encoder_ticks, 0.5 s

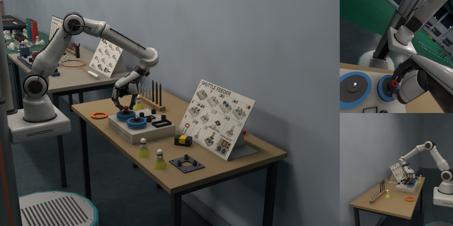R joints 20 29 93 -32 116 149, 474 -150 129, 1 1 -100, -87 50 0, 31, tips 23 40 177, 34 92 178, 9 92 178, -14 60 80, -31 59 73. Torso joints 444. Base. Camera -450 -2086 875, 49 80 -35, 85 -53 0
2280,2376,3108,1679,3367,3743,31,23,40,177,34,92,178,9,92,178,-14,60,80,-31,59,73,444,0,0,2048

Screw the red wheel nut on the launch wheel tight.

2126,2291,3239,1435,3214,3388,41,21,35,177,34,97,178,9,97,178,-14,57,94,-31,57,80,444,0,0,2048
